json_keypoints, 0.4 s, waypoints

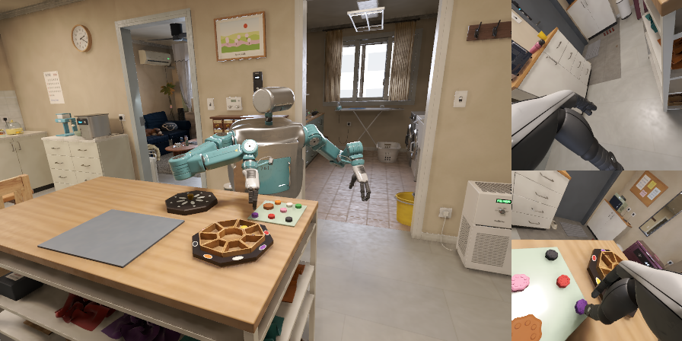R 496 -195 907, 0 -1 -100, 95 -31 0, 6, tips 15 32 124, 16 62 125, 6 43 74. L 332 387 815, -19 0 -98, -98 0 19, 96, tips 15 12 123, 21 -106 124, 4 -106 125. Base. Camera 1461 -458 1337, -92 26 -28, 28 96 -4
{"right": {"points": [496.2, -194.5, 1027.4, 483.3, -191.2, 907.4, 508.2, -199.3, 907.4], "thumb": [14.7, 31.7, 124.2], "index": [15.6, 62.4, 125.3], "middle": [6.2, 43.3, 73.8]}, "left": {"points": [355.2, 387.4, 932.9, 275.5, 387.1, 826.1, 389.3, 387.1, 804.1], "thumb": [15.2, 12.0, 123.1], "index": [21.2, -105.6, 124.2], "middle": [4.1, -106.2, 125.3]}, "base": [0.0, 0.0, 0.000]}

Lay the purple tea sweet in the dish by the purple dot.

{"right": {"points": [495.3, -195.1, 1005.4, 482.0, -191.0, 885.5, 506.6, -198.9, 885.2], "thumb": [14.9, 31.8, 124.4], "index": [15.5, 62.4, 125.2], "middle": [6.1, 43.4, 73.3]}, "left": {"points": [355.3, 387.3, 933.0, 275.5, 387.0, 826.2, 389.4, 387.0, 804.1]}, "base": [0.0, -0.1, 0.000]}
